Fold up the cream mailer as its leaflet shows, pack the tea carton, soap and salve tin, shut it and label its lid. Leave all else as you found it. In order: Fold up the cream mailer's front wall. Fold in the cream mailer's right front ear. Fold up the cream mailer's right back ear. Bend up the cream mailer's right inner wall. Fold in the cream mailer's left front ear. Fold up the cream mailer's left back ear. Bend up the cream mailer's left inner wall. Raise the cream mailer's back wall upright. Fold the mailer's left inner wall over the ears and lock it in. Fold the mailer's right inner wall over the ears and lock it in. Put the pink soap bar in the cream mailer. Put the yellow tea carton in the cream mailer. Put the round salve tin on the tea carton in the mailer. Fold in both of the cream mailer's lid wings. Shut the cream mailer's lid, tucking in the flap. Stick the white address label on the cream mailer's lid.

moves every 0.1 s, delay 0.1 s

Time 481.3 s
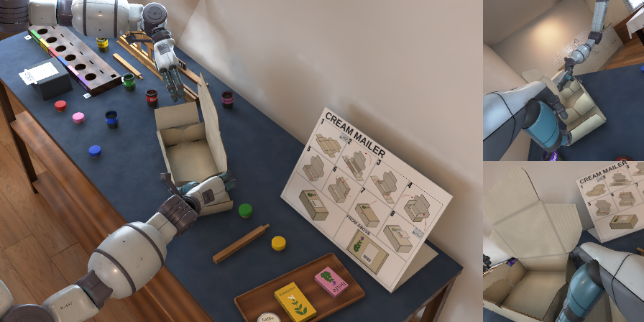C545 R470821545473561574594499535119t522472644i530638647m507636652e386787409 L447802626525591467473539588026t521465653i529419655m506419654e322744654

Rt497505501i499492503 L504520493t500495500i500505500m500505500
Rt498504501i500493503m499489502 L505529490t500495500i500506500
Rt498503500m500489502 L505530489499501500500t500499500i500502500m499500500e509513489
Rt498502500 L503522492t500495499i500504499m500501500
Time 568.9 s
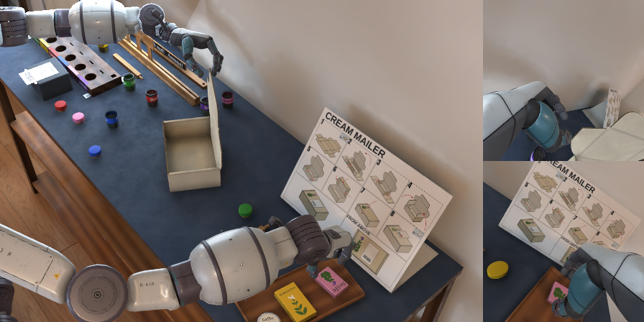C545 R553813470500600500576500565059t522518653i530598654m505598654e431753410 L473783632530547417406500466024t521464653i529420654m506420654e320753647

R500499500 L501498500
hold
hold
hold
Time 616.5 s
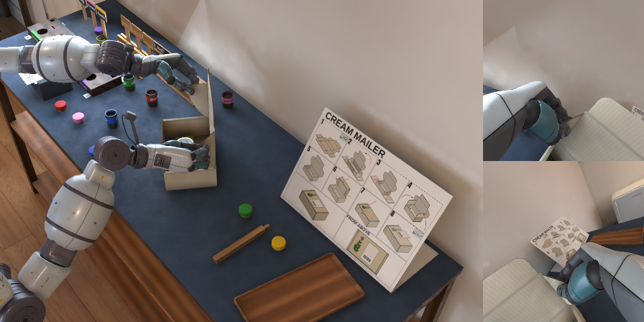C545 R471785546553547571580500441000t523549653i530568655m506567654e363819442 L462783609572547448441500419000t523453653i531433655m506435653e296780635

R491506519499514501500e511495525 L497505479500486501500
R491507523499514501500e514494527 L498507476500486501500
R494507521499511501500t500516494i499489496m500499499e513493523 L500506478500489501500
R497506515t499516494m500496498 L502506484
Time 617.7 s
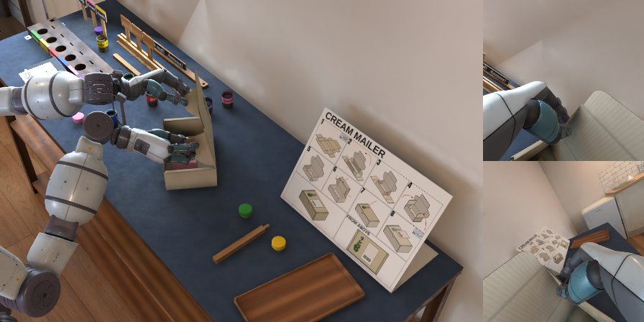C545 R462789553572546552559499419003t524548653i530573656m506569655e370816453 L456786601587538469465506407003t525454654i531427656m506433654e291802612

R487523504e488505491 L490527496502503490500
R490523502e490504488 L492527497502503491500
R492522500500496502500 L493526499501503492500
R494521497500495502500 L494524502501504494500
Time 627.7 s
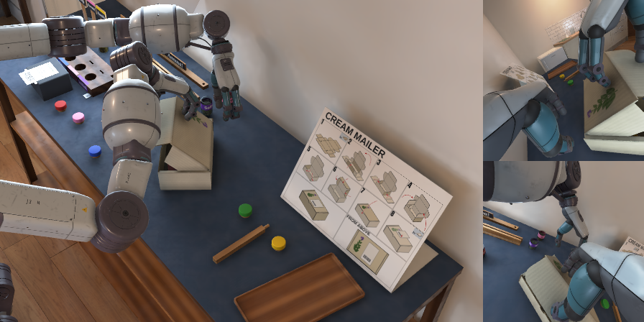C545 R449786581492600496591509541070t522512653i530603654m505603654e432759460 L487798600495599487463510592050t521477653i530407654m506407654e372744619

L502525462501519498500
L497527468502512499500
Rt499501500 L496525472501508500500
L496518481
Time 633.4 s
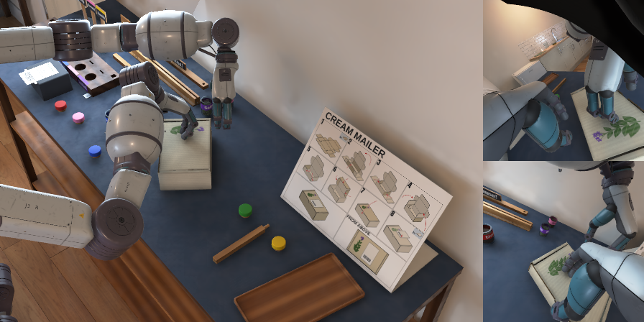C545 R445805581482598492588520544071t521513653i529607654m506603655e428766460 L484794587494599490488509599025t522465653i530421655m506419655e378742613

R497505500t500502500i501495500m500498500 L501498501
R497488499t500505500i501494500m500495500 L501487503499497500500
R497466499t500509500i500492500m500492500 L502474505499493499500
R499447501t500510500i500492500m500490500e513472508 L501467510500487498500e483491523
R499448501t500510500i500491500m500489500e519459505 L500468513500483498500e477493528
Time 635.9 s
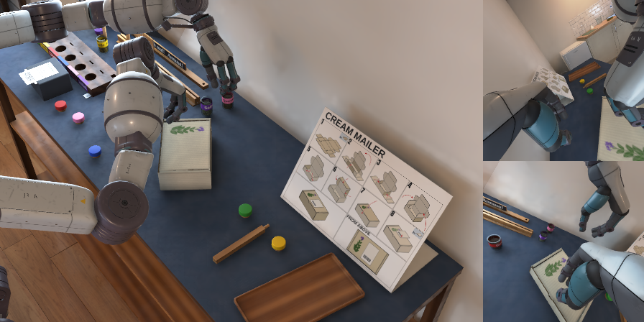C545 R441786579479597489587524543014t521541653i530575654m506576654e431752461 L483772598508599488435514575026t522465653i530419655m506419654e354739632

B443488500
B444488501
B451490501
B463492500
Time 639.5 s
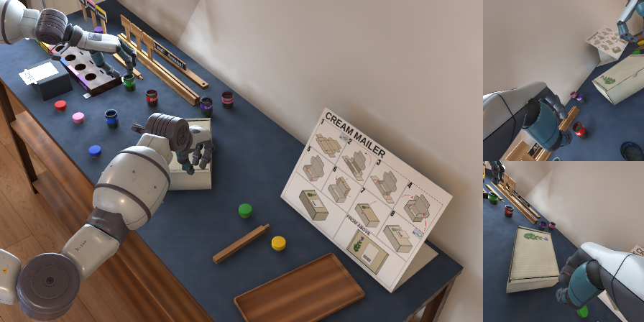C545 R468794538500600500554500584014t521541653i530575654m506576654e406751413 L401789638535593510407535490026t522465653i530419655m506419654e247733638

L444505503501490496500
L447505503500490497500
L449505503500490497500
L449505503501490497500
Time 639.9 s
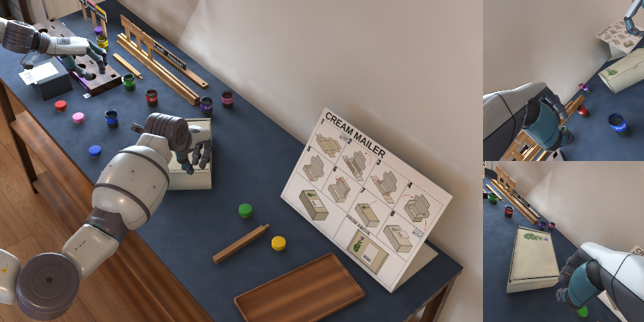C545 R467794538500600500554500584014t521541653i530575654m506576654e406751413 L379791640538591516412541477026t522465653i530419655m506419654e228717637

Re500501500 L447505503501490496500e481446494
L445505504501489496500
L443505505501489496500
L442505505501489496500
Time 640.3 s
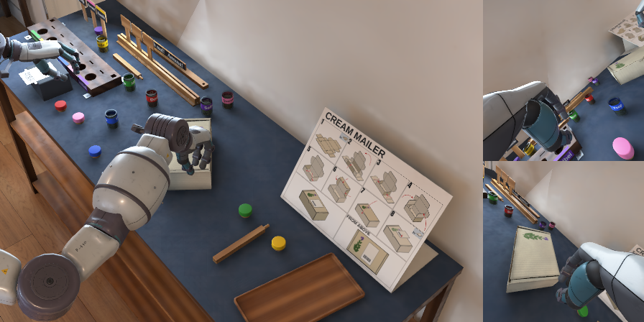C545 R468794538500600500554500584014t521541653i530575654m506576654e406752413 L357793641540588524419546465026t522465653i530419655m506418654e220696635

L442505505500488496500
L442506505500488497500
L442507505501488497500
L442507505501488497500
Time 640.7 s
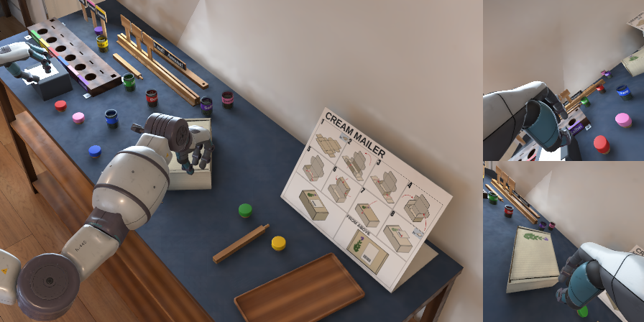C545 R467794538500600500554500584014t521541653i530575654m506576654e406751413 L333795643541586530428551453026t522465653i530419655m506419654e214681630

L442507505501488496500
L442506506501489496500
L456505504501491498500
L478504503
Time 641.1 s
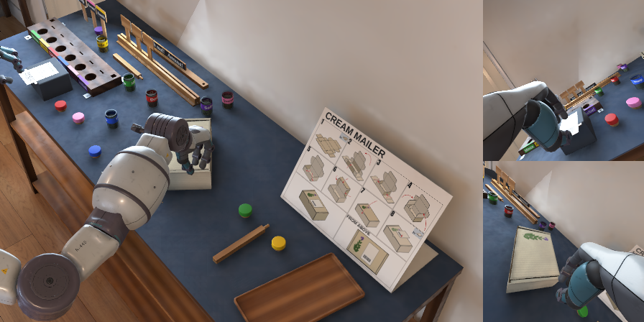C545 R467794538500600500554500584014t521541653i530575654m506576654e406752413 L310797644542583537439556444026t522465653i530419655m506419654e210673627

hold
L501502502
hold
hold
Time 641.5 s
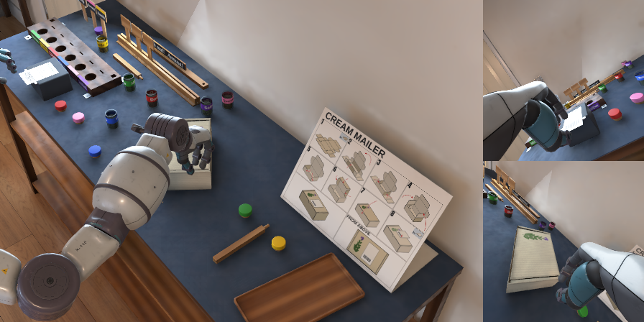C545 R468794538500600500554500584014t521541653i530575654m506576654e406751413 L307797645540583539440556442026t522465653i530419655m506419654e210672626

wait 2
R500500500
hold
L500500500
hold
L501502501501500499500
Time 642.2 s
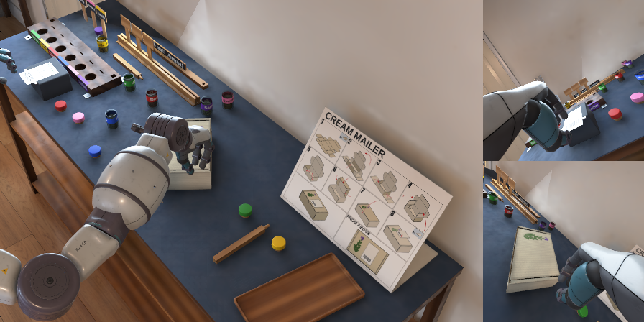C545 R467794538500600500554500584014t521541653i530575654m506576654e406751413 L307797645540583539440556442026t522465653i530419655m506419654e210672626

L505512507503500497500
R500500500 L508521513505501495500
L511526516505501494500
L512523516505501494500
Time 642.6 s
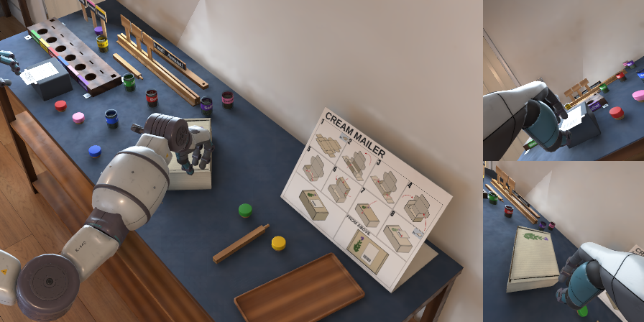C545 R467794537500600500554500584014t521541653i530575654m506576654e406751413 L309803648544579542442561446026t522465653i530419655m506419654e211679629

L513516513504500496500
L514508512
L515502511501500499500
L514501510501500499500t500498500i500502500m500502500
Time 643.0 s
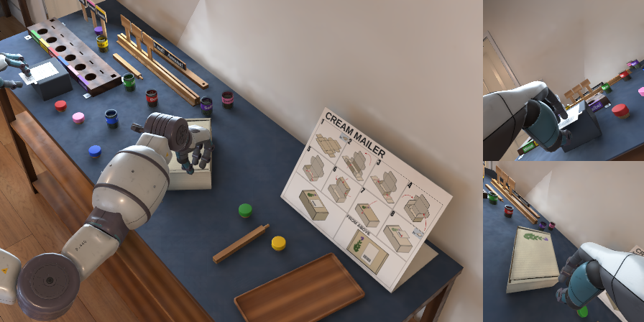C545 R467794538501600500554500584014t521541653i530575654m506576654e406751413 L315808654548575546445566448026t522465653i530419655m506419654e214690632

L508500505t500496500i500505500m500505500
Lt500496500i500505500m500505500
L499498499t500496500i500505500m500505500
L498499498t500496500i500505500m500505500
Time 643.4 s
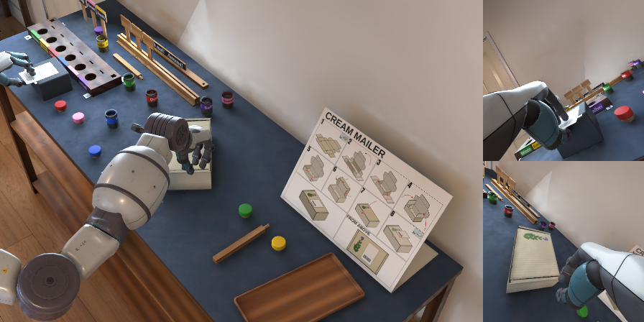C545 R467794538500600500554500584014t521541653i530575654m506576654e406751413 L318808656548574546446567449017t522461653i530424655m506423654e214692632

L498499498i500505500m500505500
L498499498t499496500i500505500m500505500
L498499498t499496500i500506500m500505500
L498500498t500496500i500504500m500500499
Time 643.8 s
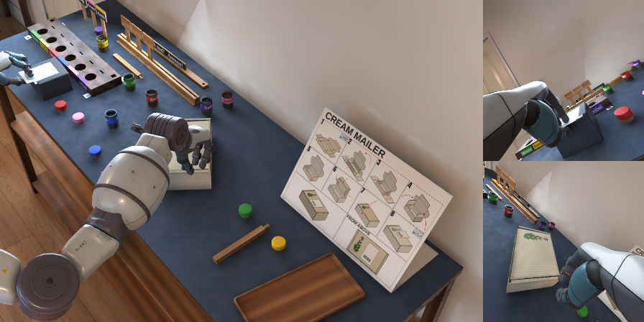C545 R467794538500600500554500584014t521541653i530575654m506576654e406751413 L317808655549574546446567449008t522457653i530429655m506428655e214692632

Lt500495500i500500499m500500499
Lt500497499i500505498m500503499
Lt500495498i500508497m500505499
L499499500t501493497i500510497m500507498
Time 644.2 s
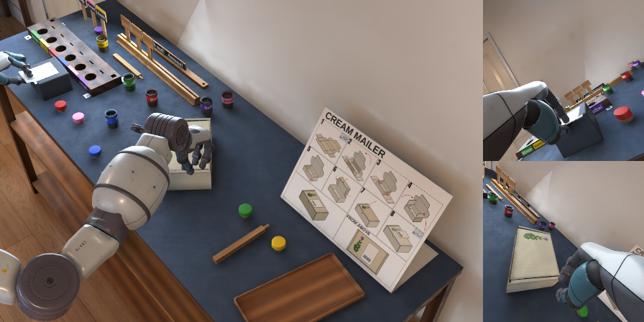C545 R467794538500600500554500584014t521541653i530575654m506576654e406751413 L317807655549574546446567449005t521455653i530430655m506428655e214691632

L498492499m500506498
L497484498
L496476496499500501500
L496470496498500502500i499504499
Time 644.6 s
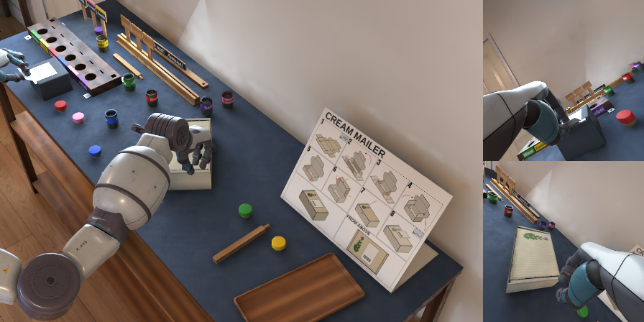C545 R468794538500600500554500584014t521541653i530575654m506576654e406752413 L316804655548574546446567449000t522451652i530435654m506433654e213689632

L495467496497500503500t500496499
L494464495497500503500t500495499
L492461494496500504500
L491463493496500504500i500504498
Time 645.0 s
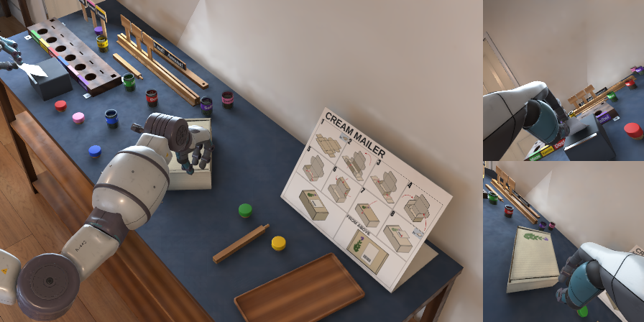C545 R467794538500600500554500584014t521541653i530575654m506576654e406751413 L314790653545578543444563446000t522451652i529435654m506433654e209674627

L494475495497500503500
hold
hold
hold
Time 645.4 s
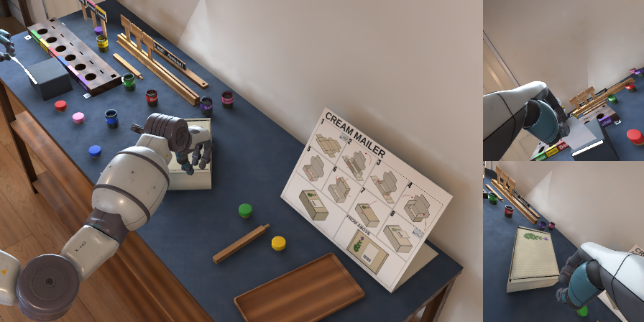C545 R467794537500600500554500584014t521541653i530575654m506576654e406751413 L311782651542581541441559444000t522451652i529435654m506433654e207661620

hold
hold
L500499499
L500499499
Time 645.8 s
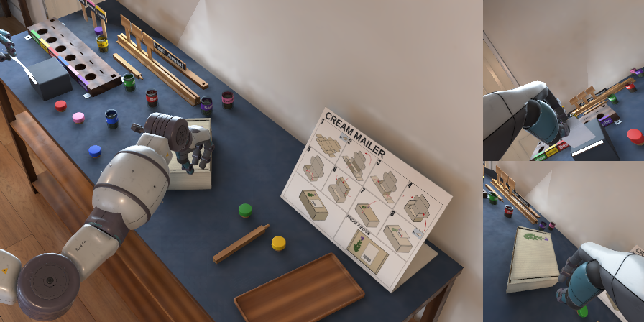C545 R467794538500600500554500584014t521541653i530575654m506576654e406751413 L312782651542581541441559444000t522451652i529435654m506433654e207661621

L500499500
hold
hold
L505499498
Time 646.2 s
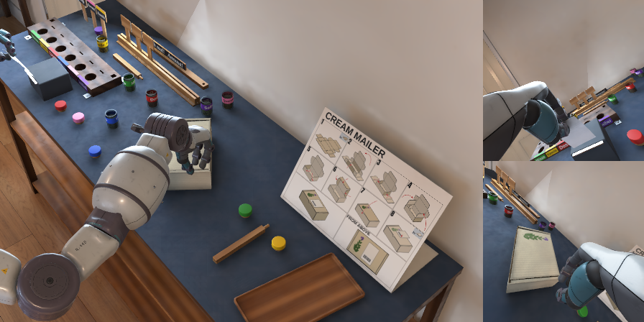C545 R467794538500600500554500584014t521541653i530575654m506576654e406751413 L312782651542581541441559444000t522451652i529435654m506433654e207661620

L528493491500502500500
L553486483500503500500t500494498i500505499m500502499e511517512
Re501497499 L567483478500504500500e515525517
L570485476500505500500
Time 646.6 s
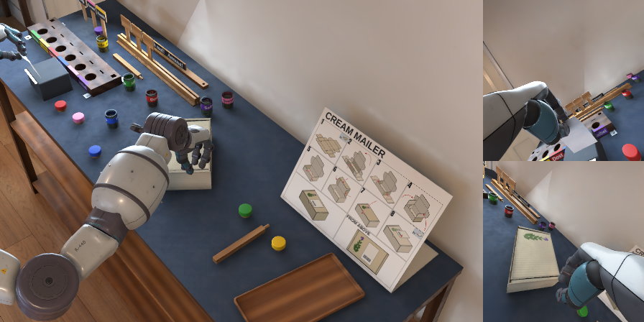C545 R467794538501600500554500584014t521541653i530575654m506576654e406751413 L325778647544581539440559446000t522451652i530435654m506433654e208664623

L569487475500507500500
L568491473500508500500
L567494471500510500500
L568498470499511500500
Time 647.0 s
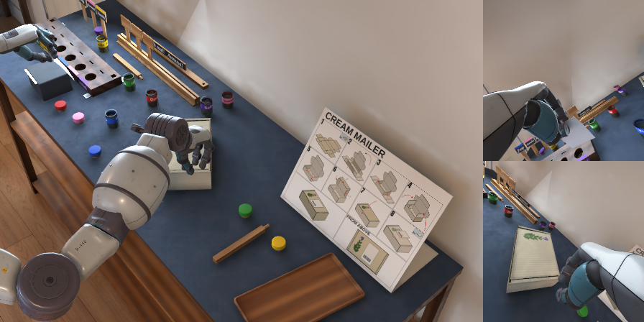C545 R467794538500600500554500584014t521541653i530575654m506576654e406751412 L354773636546581535434558452000t522451652i530435654m505433654e215681631

L568500470499511500500
L568501469500512499500
L567501468500512499500
L566501467500512499500
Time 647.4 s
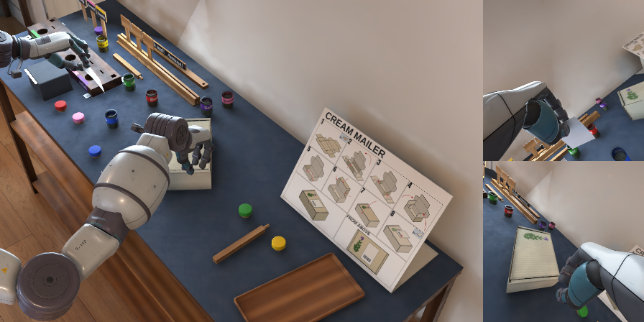C545 R467794538500600500554500584014t521541653i530575654m506576654e406751412 L381773624550582527427557463000t522451652i530435654m505433654e226712637

L565500464499511500500e553566496
L564500461499511500500e559555493
L563500458500511500500e561545491
L561503456500511500500e561539488
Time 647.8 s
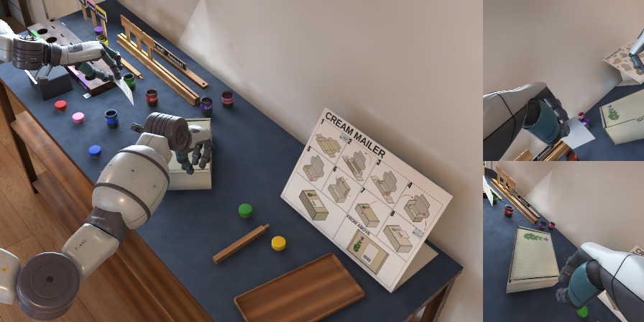C545 R467794538501600500554500584014t521541653i530575654m506576654e406751412 L408772609553583518421556474000t522451652i530435654m505433654e247740636

L559502456500511499500e561533485
L557503456500510498500e559529483
L553506458500508496500e554528480
L549508460501506494500
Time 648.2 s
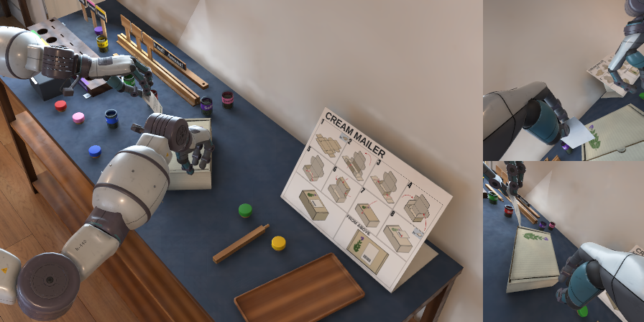C545 R467794538500600500554500584014t521541653i530575654m506576654e406751412 L432773591556582510419557486000t522451652i530435654m505433654e272754631

L544512462501504492500
L539514464501502489500
L536517465502501488500
L532518467502500488500e523544459
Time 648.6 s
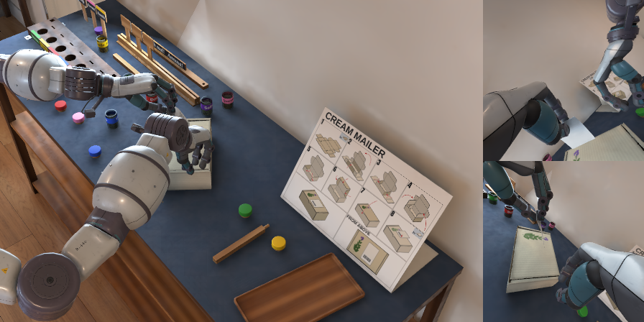C545 R467794538500600500554500584014t521541653i530575654m506576654e406751412 L450776576566575508426566490000t522451652i530435654m505433654e289768620

L521512478501500492500
hold
Lt499493498m501502500
L499501501500500499500
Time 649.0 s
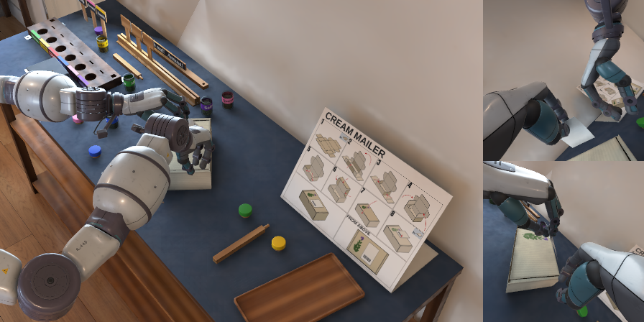C545 R468794537500600500554500584014t521541653i530575654m506576654e406751412 L457780568572569509432573491000t522451652i530435654m505433654e295779609

hold
hold
hold
hold
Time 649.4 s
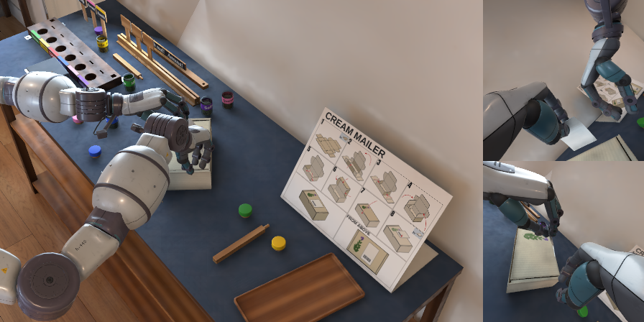C545 R467794538500600500554500584014t521541653i530575654m506576654e406751412 L457780568573568509432573491000t521451652i530435654m506433655e295780609

L498507502500498494500
L496515504500497489500
L495523503500498490500
L497517503501499492500
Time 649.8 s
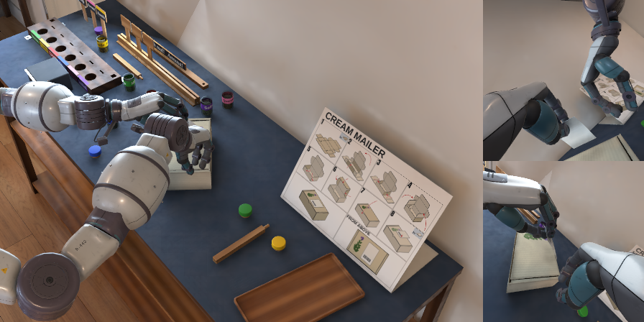C545 R467794538500600500554500584014t521541653i530575654m506576654e406751412 L457783569578561511439579490000t521451652i530435654m506433655e292787604

L499515502501499496500
R500501504 L498515500e495511489
R499505524 L495512500e493506495
R497509545 L490513500e489507496
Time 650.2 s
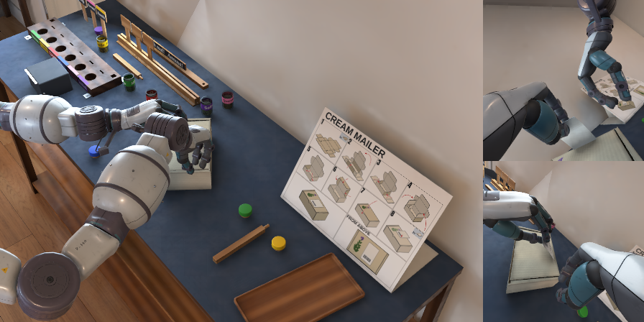C545 R468794539500600500554500584014t521541653i530575654m506576654e406751413 L456789570581557512443582490000t521451652i530435654m506433655e288795596

R495512557 L488514500e487508495
R495511555500500500500 L488515501e487508495
R493511548 L490514500e488508494
R492513539 L491515499e488508493
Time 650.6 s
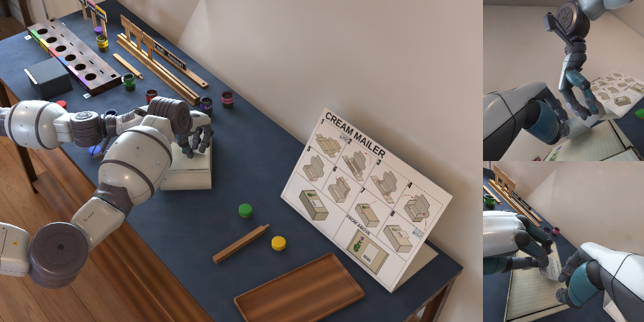C545 R466798560499600500554501584014t521541653i530575654m506576654e406751431 L452794570581557512443582490000t521451652i530435654m506433655e283798594

R492516528 L492515498e489508492
R493517519 L493514499
R493519511 L496510500
R496517505
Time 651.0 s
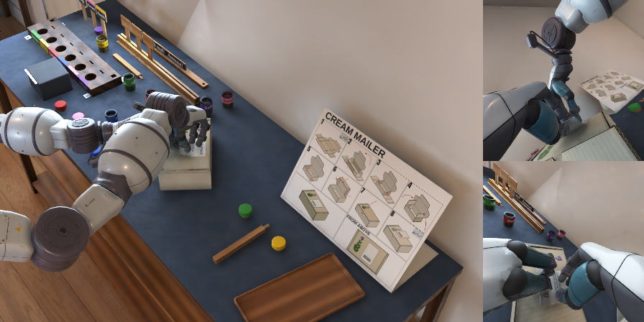C545 R462805570500600500554500584014t521541653i530575654m506576654e404753443 L448800570581557512443582490000t521451652i530435654m506433655e278801591

R498511502 L500499500i500505498m500503498
Rt501501500 Lt501491497
Lt501490497i500504499m500502499
Rt501505499i500499500m500499500
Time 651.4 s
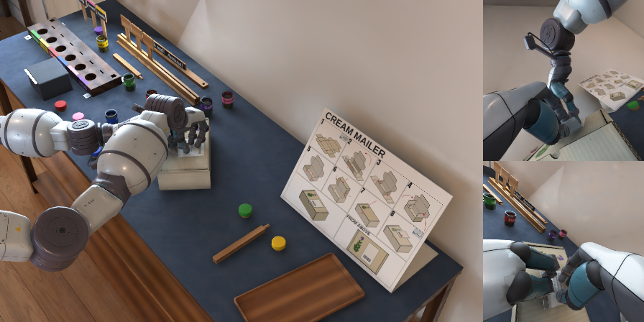C545 R462807571500600500554500584015t521540653i530575654m506576654e403754444 L448801570581558512443582490000t520453653i530437654m506433654e278802590

Rt501508498i500496499 Lt501492498i500503499
R499510500m500498500 Lt500497499i500501499m500501499
R499512499 L499498500t500501500i500500499m500500499
R499512498i500499500 L498498500i500499500m500499500
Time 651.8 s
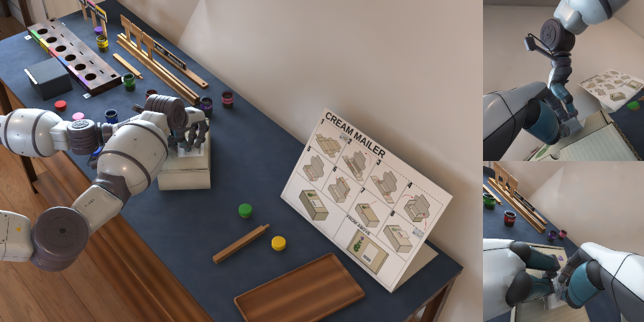C545 R462807572500600501554499584006t522546651i530572653m506573653e403754444 L448801570581557512443582490000t520454653i530436654m506433654e278802590

Rt500501500 L497499500t500500499i500498500m500498500
Rt500500501 L498499500t500499499
Rt500499501m500501501 L496499500t500500499i500496500m500497500
Rt500498501i500501501 L493499500t501503499i500491500m500493500
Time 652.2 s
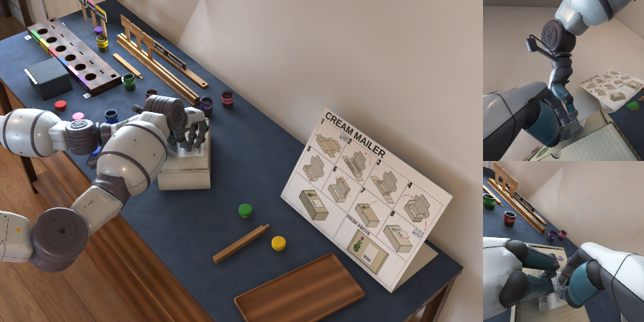C545 R462807572501600501554499584005t522547652i530572653m506573653e403755444 L447801569581557512444582490005t520459654i530435654m506432654e277802590

Rt500497501 L489498500t502504499i500490501m500492501
Rt500496501i500502501m500502501 L486497500i500492501
L484498499t501501499
L481499499t500499499
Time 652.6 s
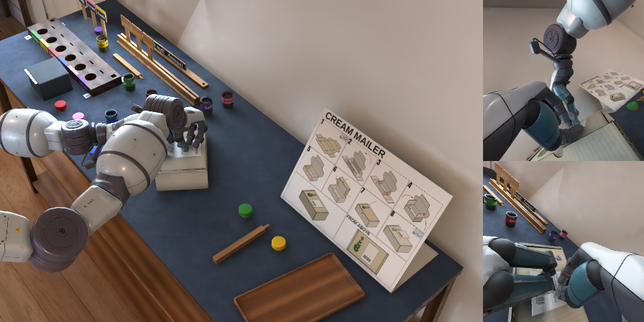C545 R461807572500600501554500584007t525544653i530571654m506572653e403755444 L444801569581557512444582490020t522465654i530424654m506424655e274802590

Rt496499500i500504501 L480499499e481496509
L484498499
Lt498498499
Rt495500500 Lt497497499
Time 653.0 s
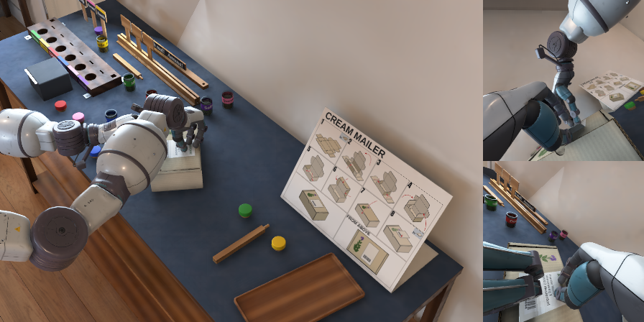C545 R461807572499600500554500584010t526542653i530571653m506572653e403755445 L438800569581557512444582490022t523466654i530423655m506423655e269803591

hold
Lt499498500
Ri500503501
Rt496500500 L503503501
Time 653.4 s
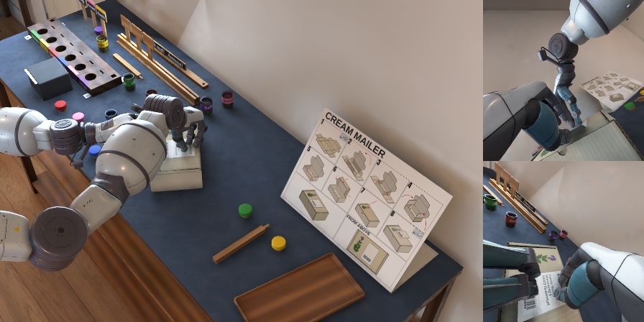C545 R461807572500600501554500584010t526542653i530571653m506573653e403755445 L437800569581557512444582490018t521462653i530423655m506423655e267802592

R503513498 L504505501
L504505501
hold
hold
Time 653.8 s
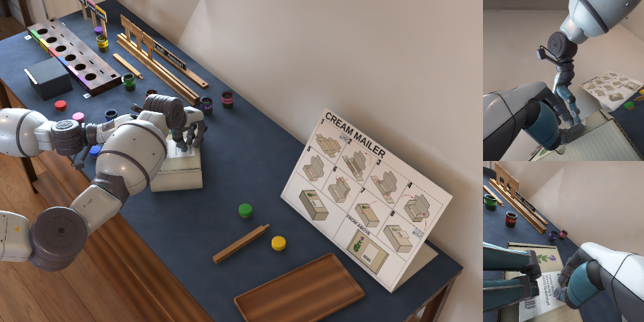C545 R461807572500600501554500584010t526542653i530571653m506573653e403755445 L437801569581557512444582490018t521462653i530423655m506423655e268802592

R502511498
R500501501499496500500
R495491503499493500500
R484488502500494500500
R474491499t499498500i500502500m500501500
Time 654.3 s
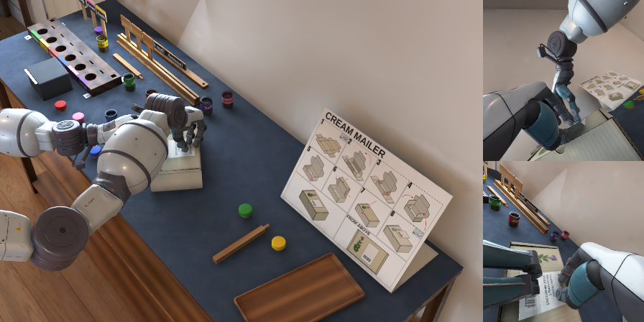C545 R460806572499600500550501587011t522542653i530574654m506574654e403754445 L438801569581557512443582490018t521462653i530423655m506423655e268802592

R477504497i500501500e499505488
R488512498
R498517499
R501517500
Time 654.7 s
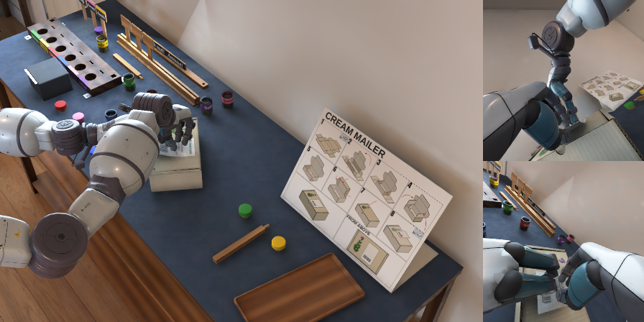C545 R452805572500600500548500588014t522540653i530575654m506575654e403755441 L438800569581557512444582490018t521462653i530423655m506423655e268802592

R501514500m500501501
R501516499499500500500t500501501
R501517499i500502501
hold
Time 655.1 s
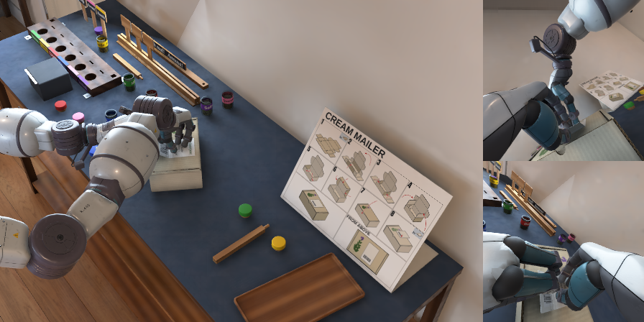C545 R452807572500600501548499588014t522540653i530574654m506574654e402756441 L437800569581557512444582490018t521462653i530423655m506423655e268802592

Rt499501500m500502501 L498502502
Ri500502501 L494500501
L491499500
Ri500503501 L492498500
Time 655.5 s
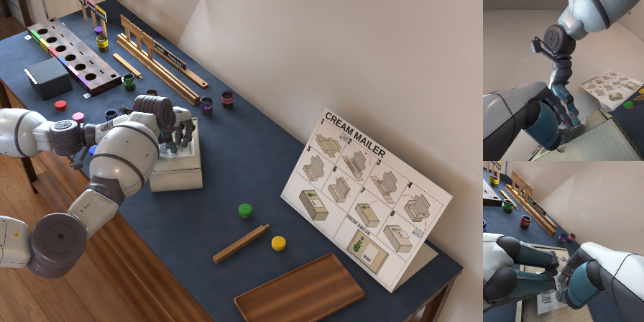C545 R452807572500600500548500588013t522541653i530574654m506575654e403756442 L436801569581557512443582490018t521462653i530423655m506423655e266802592

L496500501
Rm499502502
hold
Ri501504501
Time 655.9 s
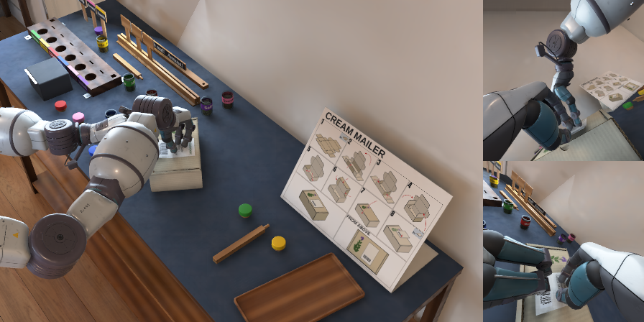C545 R452807572500600500548500588013t521540653i529574654m506574654e403756441 L433800568581557512444582490018t521462653i530423655m506423655e264802593

Rm500503502
L502502501
R501511499 L500496506500500503500
R500498499i500504501m500504502 L496485515499501509500
R498487500t500501500 L492474525498501515500t501502500i500497500m500497500
